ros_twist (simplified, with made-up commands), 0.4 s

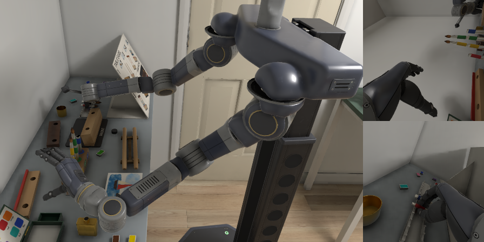R 593 -543 25, 19 -31 -93, -12 -95 30, 5, tips 15 36 124, 24 57 125, 6 56 126, -10 40 61, -21 39 55. L 632 102 179, 88 -32 -35, -3 69 -72, 96, tips 15 12 123, 21 -106 124, 4 -106 125, -13 -107 122, -28 -104 102. Base. Camera 410 777 788, -17 -82 -54, -98 16 7

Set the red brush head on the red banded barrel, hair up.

right_twist: {linear: {x: 0.000, y: 0.007, z: 0.030}, angular: {x: 0.00, y: 0.00, z: 0.00}}
right_gripper: {position: 0.000}
right_thumb: {thumb_x: 0.000, thumb_y: 0.000, thumb_z: 0.000}
right_index: {index_x: 0.000, index_y: 0.000, index_z: 0.000}
right_middle: {middle_x: 0.000, middle_y: 0.000, middle_z: 0.000}
right_ring: {ring_x: 0.000, ring_y: 0.001, ring_z: -0.007}
right_little: {little_x: -0.002, little_y: 0.000, little_z: -0.006}
left_twist: {linear: {x: 0.000, y: 0.000, z: 0.000}, angular: {x: 0.00, y: 0.00, z: 0.00}}
left_gripper: {position: 0.096}
left_thumb: {thumb_x: 0.000, thumb_y: 0.000, thumb_z: 0.000}
left_index: {index_x: 0.000, index_y: 0.000, index_z: 0.000}
left_middle: {middle_x: 0.000, middle_y: 0.000, middle_z: 0.000}
left_ring: {ring_x: 0.000, ring_y: 0.000, ring_z: 0.000}
left_little: {little_x: 0.000, little_y: 0.000, little_z: 0.000}
cmd_vel: {linear: {x: 0.000, y: 0.000}, angular: {z: 0.000}}
